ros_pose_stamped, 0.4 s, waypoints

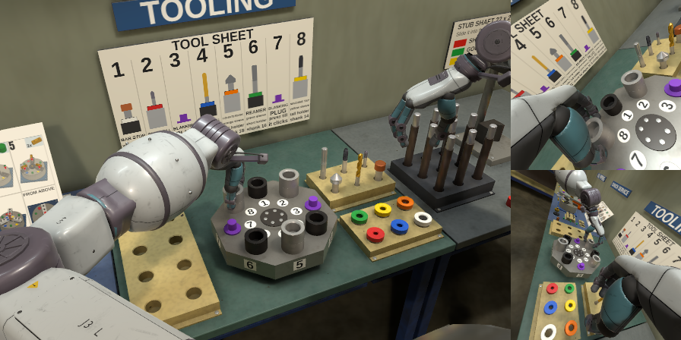R 722 -335 244, 1 0 -100, 55 84 1, 45, tips 22 25 153, 34 91 155, 9 91 154. L 870 78 113, 3 3 -100, -90 43 -1, 52, tips 21 -23 153, 35 -95 155, 9 -95 155. Base. Camera 64 318 766, 77 -29 -57, -37 -93 -4
right_pose: {position: {x: 0.7216, y: -0.3347, z: 0.2442}, orientation: {x: 0.287, y: 0.958, z: 0.002, w: 0.002}}
right_gripper: {position: 0.0454}
right_thumb: {thumb_x: 0.0216, thumb_y: 0.0254, thumb_z: 0.1530}
right_index: {index_x: 0.0336, index_y: 0.0911, index_z: 0.1546}
right_middle: {middle_x: 0.0087, middle_y: 0.0912, middle_z: 0.1543}
left_pose: {position: {x: 0.8701, y: 0.0784, z: 0.1127}, orientation: {x: -0.536, y: 0.844, z: 0.007, w: 0.020}}
left_gripper: {position: 0.0516}
left_thumb: {thumb_x: 0.0210, thumb_y: -0.0232, thumb_z: 0.1533}
left_index: {index_x: 0.0348, index_y: -0.0953, index_z: 0.1545}
left_middle: {middle_x: 0.0085, middle_y: -0.0951, middle_z: 0.1549}
base: {forward: 0.0000, left: 0.0000, turn_left: 0.000}

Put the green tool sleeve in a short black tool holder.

right_pose: {position: {x: 0.7231, y: -0.3225, z: 0.2493}, orientation: {x: 0.287, y: 0.958, z: 0.002, w: 0.002}}
right_gripper: {position: 0.0457}
right_thumb: {thumb_x: 0.0216, thumb_y: 0.0249, thumb_z: 0.1532}
right_index: {index_x: 0.0336, index_y: 0.0906, index_z: 0.1549}
right_middle: {middle_x: 0.0087, middle_y: 0.0906, middle_z: 0.1545}
left_pose: {position: {x: 0.8700, y: 0.0784, z: 0.1297}, orientation: {x: -0.536, y: 0.844, z: 0.007, w: 0.021}}
left_gripper: {position: 0.0569}
left_thumb: {thumb_x: 0.0211, thumb_y: -0.0185, thumb_z: 0.1533}
left_index: {index_x: 0.0340, index_y: -0.0963, index_z: 0.1546}
left_middle: {middle_x: 0.0085, middle_y: -0.0971, middle_z: 0.1549}
